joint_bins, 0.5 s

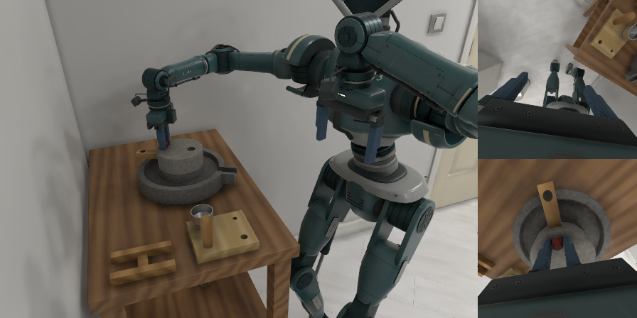R joints 75 73 -74 94 -94 92 67, 445 -431 139, 0 1 -100, -72 -70 -1, 24. L joints 108 45 -72 122 -62 108 -96, 316 156 332, 0 0 -100, 0 -100 0, 110. Torso joints 435. Base. Camera 847 567 666, -49 -72 -49, -82 58 -3

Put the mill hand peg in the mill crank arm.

132 128 130 129 130 134 128 82 128 129 128 128 128 128 128 255 128 128 128 128
